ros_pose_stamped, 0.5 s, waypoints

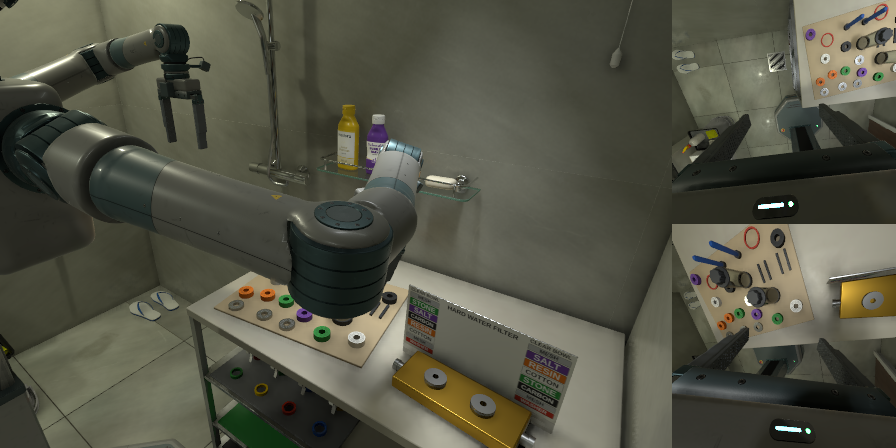R 463 -493 253, 3 31 -95, -37 -88 -30, 128. L 490 102 445, 0 0 -100, 0 -100 0, 128. Base. Camera -158 -860 678, 75 52 -41, 57 -82 1
right_pose: {position: {x: 0.4626, y: -0.4926, z: 0.2532}, orientation: {x: -0.969, y: 0.191, z: 0.013, w: 0.156}}
right_gripper: {position: 0.1280}
left_pose: {position: {x: 0.4899, y: 0.1024, z: 0.4454}, orientation: {x: -1.000, y: 0.000, z: 0.001, w: 0.001}}
left_gripper: {position: 0.1280}
base: {forward: 0.0000, left: 0.0000, turn_left: 0.000}

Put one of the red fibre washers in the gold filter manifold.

right_pose: {position: {x: 0.5610, y: -0.3436, z: 0.1730}, orientation: {x: -0.967, y: 0.173, z: 0.067, w: 0.178}}
left_pose: {position: {x: 0.4903, y: 0.1028, z: 0.4453}, orientation: {x: -1.000, y: 0.000, z: 0.000, w: 0.001}}
base: {forward: -0.0002, left: -0.0002, turn_left: 0.000}
